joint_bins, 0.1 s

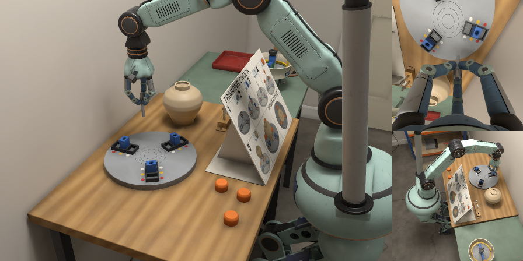R joints -7 27 76 -1 67 19, 546 64 180, -1 0 -100, 98 -21 -1, 5, tips 0 -11 146, 9 5 146, -9 5 145. Torso joints 198. Base. Camera -48 1036 766, 33 -78 -53, -92 -39 0

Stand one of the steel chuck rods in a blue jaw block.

123 138 115 127 131 133 0 128 128 128 128 128 128 128 128 128 128 128 128 128
